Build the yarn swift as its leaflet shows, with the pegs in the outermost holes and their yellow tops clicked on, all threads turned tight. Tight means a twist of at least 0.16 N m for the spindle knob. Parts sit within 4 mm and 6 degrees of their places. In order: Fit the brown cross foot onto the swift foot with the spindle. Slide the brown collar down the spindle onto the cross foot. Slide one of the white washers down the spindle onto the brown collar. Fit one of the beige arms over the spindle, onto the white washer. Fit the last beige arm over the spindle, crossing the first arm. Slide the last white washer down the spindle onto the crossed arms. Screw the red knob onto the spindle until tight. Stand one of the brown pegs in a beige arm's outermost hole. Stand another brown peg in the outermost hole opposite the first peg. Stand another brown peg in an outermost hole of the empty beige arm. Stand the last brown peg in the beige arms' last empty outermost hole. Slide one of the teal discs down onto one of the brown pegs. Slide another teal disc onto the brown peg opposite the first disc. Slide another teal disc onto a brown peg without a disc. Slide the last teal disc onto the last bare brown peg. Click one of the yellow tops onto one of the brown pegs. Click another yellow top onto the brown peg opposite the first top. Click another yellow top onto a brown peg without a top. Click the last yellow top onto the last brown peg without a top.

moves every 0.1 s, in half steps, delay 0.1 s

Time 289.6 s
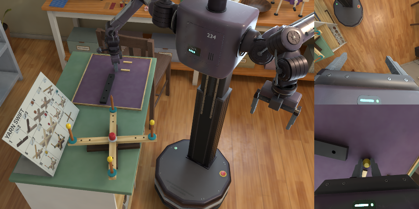C547 R434817622500600500477500597021e483691621 L590696415500600500583500444110e644621469

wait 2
R503490500
R501478496500498500500
R504456473500492500500e517472508
R508438446500484500500e518458510
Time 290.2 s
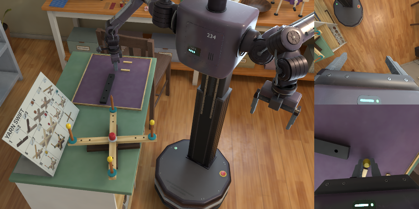C547 R434814621500600500475500597021e483689622 L590696415500600500583500444110e644621469

R509440425500476500500e506460506
R509450411500472500500e499472501
R509456408501472499500e490478499
R509458408500472500500e484480496
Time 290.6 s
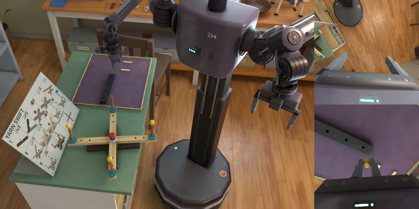C547 R435800601500600500456500590021e485680623 L590696415500600500583500444110e644621469

R509460408500472500500e483488497
R509458408500472500500e476492493
R509458408499472499500e469496489
R510458409499472499500e463498489
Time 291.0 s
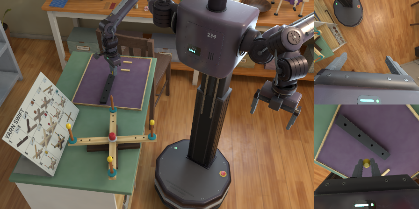C547 R437791580500600500437500578021e480677621 L590696415500600500583500444110e644621469

R509458411500472500500e459502485
R510458409500472500500e452504481
R509458408500472500500e443504470
R507458409500472500500e439506465
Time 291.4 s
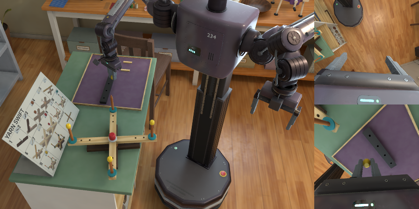C547 R438782559500600500422500562021e469678617 L590696415500600500583500444110e644621469

R507458409500472500500e436510460
R509460408499472499500
R512464411499472499500
R509470414500474500500
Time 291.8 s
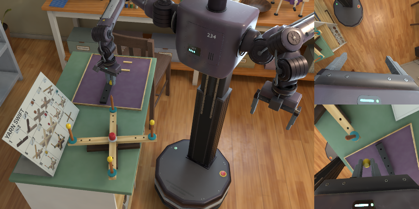C547 R439774541500600500411500546021e458679609 L590696415500600500583500444110e644621469

R508480426500478500500
R508492441500482500500
R505504458500486500500
R504512473500490500500
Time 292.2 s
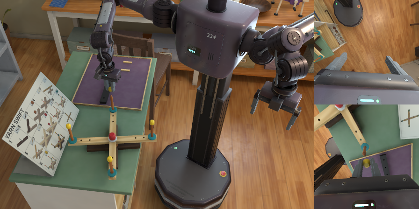C547 R440771525500600500405500530021e444679594 L590696415500600500583500444110e644621469

R504510487
hold
hold
hold
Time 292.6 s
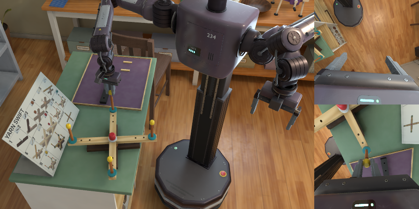C547 R440773523500600500404500528021e442679592 L590696415500600500583500444110e644621469

R500502500
R501506499
R503506500
R503506503
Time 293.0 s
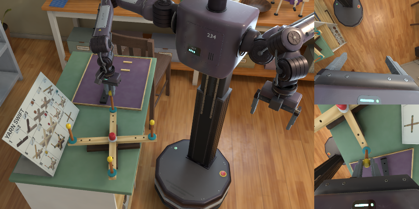C547 R440774523500600500404500528021e442679591 L590696415500600500583500444110e644621469

R503506506
R504508507
R501510504
R500512500
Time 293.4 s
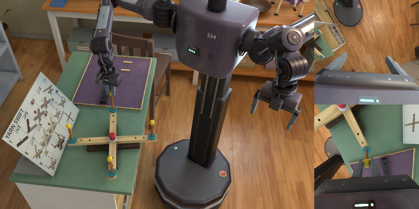C547 R441776524500600500404500528021e442679592 L590696415500600500583500444110e644621469

R501508499
hold
hold
hold
hold
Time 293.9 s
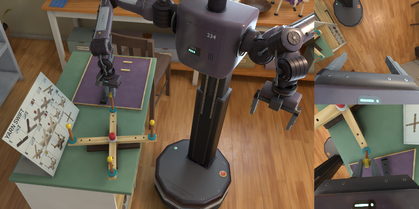C547 R440777523500600500404500528021e441679591 L590696415500600500583500444110e644621469

hold
R500512508492500500500
R500526514486500500500
R502528513487500499500
R501522507
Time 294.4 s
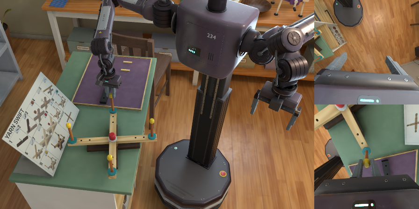C547 R440781525500600494404502528021e445679596 L590696415500600500583500444110e644621469

R501518504
R501516499
hold
R501510501
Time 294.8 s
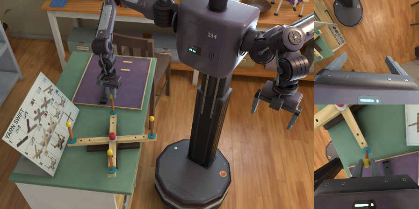C547 R440782525500600492404502528021e445679596 L590696415500600500583500444110e644621469

R501498504
R501486501503500500500
R503480494510500501500
R504474490516500501500
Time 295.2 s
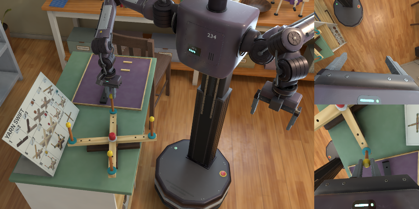C547 R440780525500600494404502528021e444679594 L590696415500600500583500444110e644621469

R503472491
R501476499
R503486503
hold
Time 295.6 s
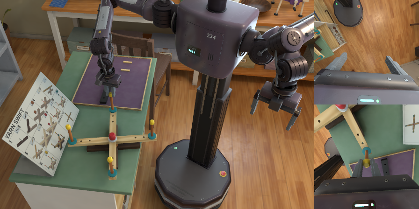C547 R440775523500600500404500529021e442679592 L590696415500600500583500444110e644621469

R501498501
hold
hold
hold
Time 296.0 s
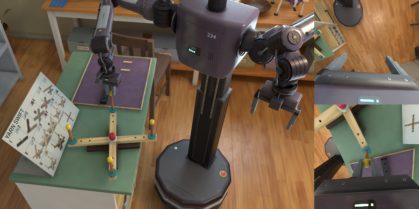C547 R440775523500600499404500529021e442679592 L590696415500600500583500444110e644621469

hold
R503498503
hold
hold
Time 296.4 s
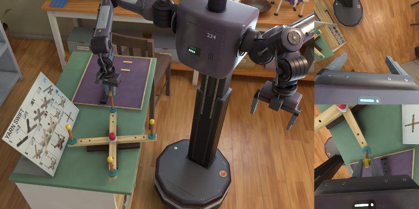C547 R440775523500600500404500528021e442679592 L590696415500600500583500444110e644621469

hold
hold
hold
hold
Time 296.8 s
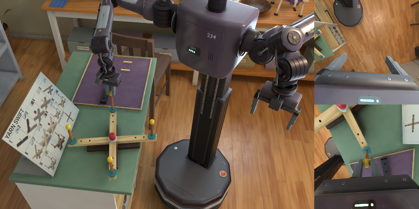C547 R440775523500600500404500529021e442679592 L590696415500600500583500444110e644621469

R501500501
R501506501
R500514500
R496512499
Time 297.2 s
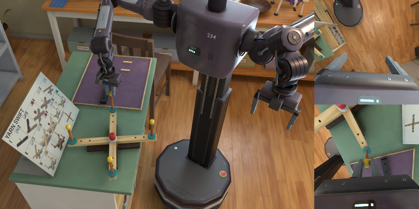C547 R440776523500600500404500529021e442679592 L590696415500600500583500444110e644621469

R493504499
R494500500
hold
R507498501
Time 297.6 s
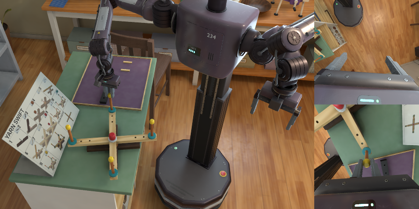C547 R439778523500600500404500529021e441679591 L590696415500600500583500444110e644621469

R511500503500500500513
R509500503
hold
hold
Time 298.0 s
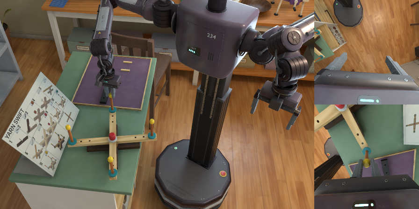C547 R440778523500600500404500529021e441679591 L590696415500600500583500444110e644621469

hold
hold
hold
hold
R501480501
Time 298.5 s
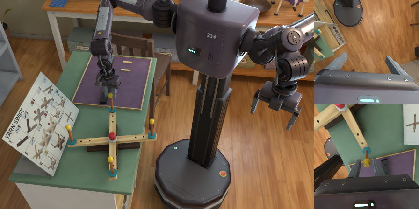C547 R440778523500600500404500529034e441679591 L590696415500600500583500444110e644621469

R503458506501500501540
R500442525501500501540
R498436548500500500540e542502555
R496444564499500499540e553502566
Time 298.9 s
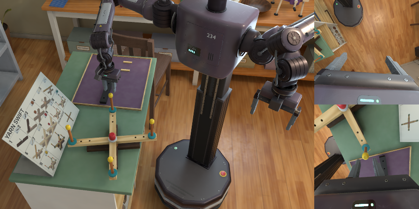C547 R439766528500600500404500529045e447679599 L590696415500600500583500444110e644621469

R495456571500500500540e557488562 Le499498496
R495468565500500500540e553476549
R495478554501500499536e541476535
R498490537e527482521
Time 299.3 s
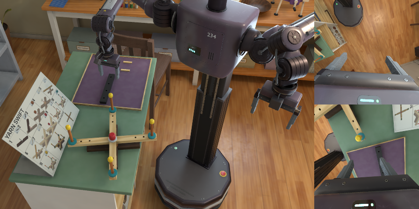C547 R438759542500600499404500529074e459675610 L590696415500600500583500444110e644621469

R499500524e519486515
R500502514
hold
hold
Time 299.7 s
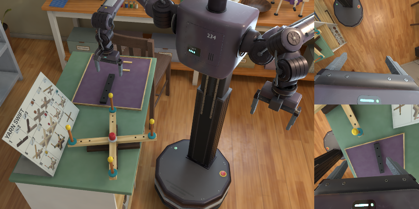C547 R438759545500600500404500529110e462673612 L590696415500600500583500444110e644621469

hold
hold
hold
R504492470500500503492e473496479
R506488439e446490458
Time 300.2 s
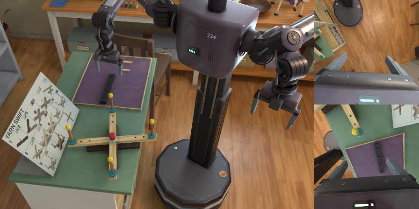C547 R438759545500600500404500529110e460673610 L590696415500600500583500444110e644621469

R508502429e436492440
R509520433e441504440
R509524445500500500492e453516445
R507522456
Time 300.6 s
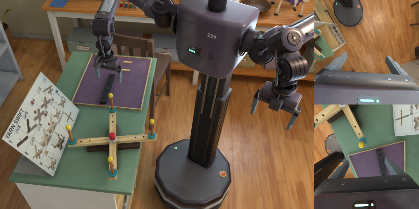C547 R439760531499600500404499529102e449673601 L590696415500600500583500444110e644621469

R505522472499500499492
R505522483
R503530491499500501492
R503538497
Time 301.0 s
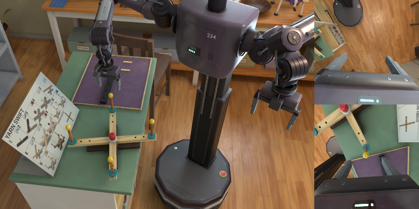C547 R440766523500600500404500529079e443676593 L590696415500600500583500444110e644621469

R501540501500500500492
R501540501
R501534501500500500492
R501524501
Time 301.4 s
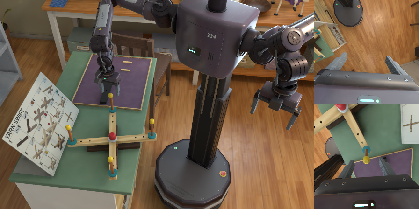C547 R440775523500600500404500529063e441678590 L590696415500600500583500444110e644621469

R503514503499500501492
hold
R501498501500500500492
hold
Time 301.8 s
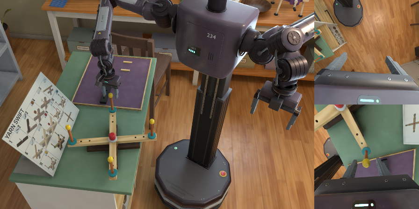C547 R440778523500600500404500529047e441678590 L590696415500600500583500444110e644621469

R503498500500500500492
hold
R501498501500500500492
hold
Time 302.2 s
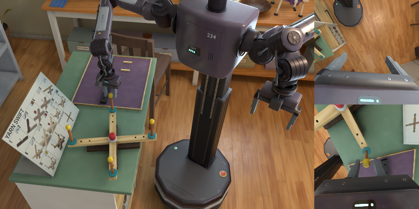C547 R440778523500600500404500529031e441678590 L590696415500600500583500444110e644621469

R501498501500500500492
hold
R501500501499500501492
hold
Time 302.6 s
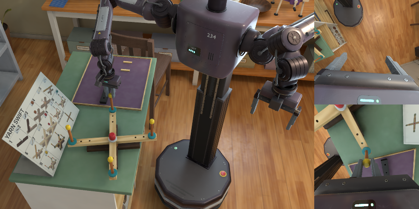C547 R440778523500600500404500529022e441678590 L590696415500600500583500444110e644621469

R503498500500500500492
R503498500
R504498501
R507500501
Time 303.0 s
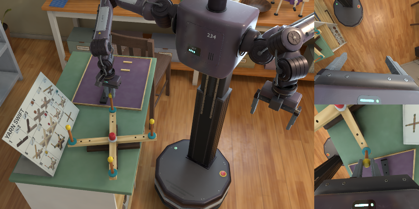C547 R440778523500600500404500529021e441678590 L590696415500600500583500444110e644621469

R507500501
hold
hold
hold
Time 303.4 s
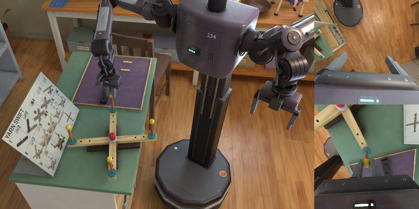C547 R441778523500600500404500529021e441678590 L590696415500600500583500444110e644621469

R504498501
R507498501
hold
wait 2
R499498501
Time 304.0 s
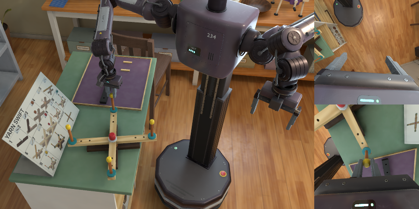C547 R441778523500600500404500529021e441678590 L590696415500600500583500444110e644621469

R497498500500500500513
R497500500
hold
R501498501
